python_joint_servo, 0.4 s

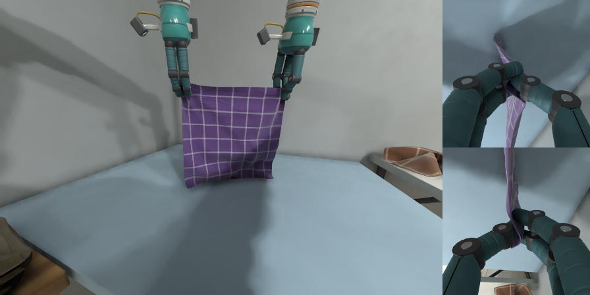R joints 108 65 -61 94 87 -96 53, 578 -202 222, 26 -1 -97, 97 1 26, 0, tips 0 0 144, 12 3 147, -12 1 147. L joints 143 45 -109 84 -66 69 60, 579 50 228, 26 -1 -96, 96 0 26, 0, tips 0 1 144, 12 -1 146, -12 -1 147. Torso joints 424. Base. Head -5 15. Camera 195 -8 186, 96 -9 -26, -9 -100 0
right.servo_j([1.880, 1.129, -1.062, 1.638, 1.525, -1.677, 0.928])
right.gripper.move(0.000)
right.move_thumb(0.000, 0.000, 0.144)
right.move_index(0.012, 0.003, 0.147)
right.move_middle(-0.012, 0.001, 0.147)
left.servo_j([2.503, 0.789, -1.903, 1.463, -1.144, 1.210, 1.051])
left.gripper.move(0.000)
left.move_thumb(0.000, 0.001, 0.144)
left.move_index(0.012, -0.001, 0.146)
left.move_middle(-0.012, -0.001, 0.147)
torso.move(0.424)
base.move(0.000, 0.000, 0.000)
head.move(-0.088, 0.260)

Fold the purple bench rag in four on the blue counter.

right.servo_j([1.842, 1.171, -1.070, 1.745, 1.600, -1.689, 0.993])
right.move_thumb(0.000, 0.025, 0.127)
right.move_index(0.012, -0.019, 0.134)
right.move_middle(-0.012, -0.021, 0.133)
left.servo_j([2.490, 0.815, -1.896, 1.568, -1.105, 1.217, 1.100])
left.move_thumb(0.000, -0.025, 0.126)
left.move_index(0.012, 0.019, 0.133)
left.move_middle(-0.012, 0.022, 0.133)
torso.move(0.425)
head.move(-0.090, 0.260)
